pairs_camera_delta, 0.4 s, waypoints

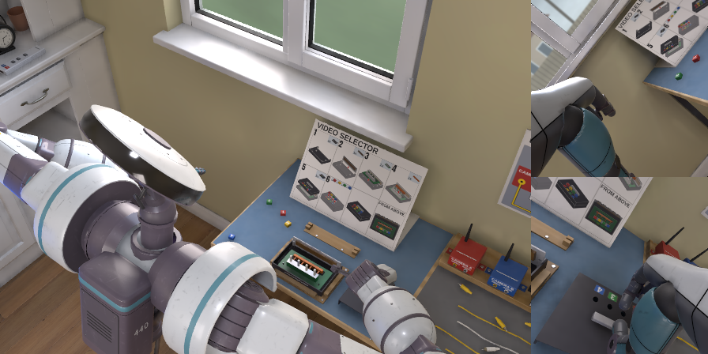R 330 358 1739, 3 72 69, 68 -53 52, 7, tips 24 39 133, 27 78 135, 8 54 93. L -267 24 1988, 13 30 94, -75 66 -11, 81, tips 21 11 153, 21 -127 153, 9 -54 93. Base. Camera 1549, -1 -71 -71

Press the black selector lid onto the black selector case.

R: position x=+3 y=+22 z=+15 rotation rx=+2.7 ry=-0.2 rz=+0.8 grip=+1 thumb thumb_x=+0 thumb_y=+0 thumb_z=+0 index index_x=+0 index_y=+0 index_z=+0 middle middle_x=+0 middle_y=+0 middle_z=+1 | L: position x=+0 y=+0 z=+0 grip=+1 thumb thumb_x=+0 thumb_y=+0 thumb_z=+0 index index_x=+0 index_y=+0 index_z=+0 middle middle_x=+0 middle_y=+0 middle_z=+0 | base forward=+0 left=+0 turn_left=+0.0
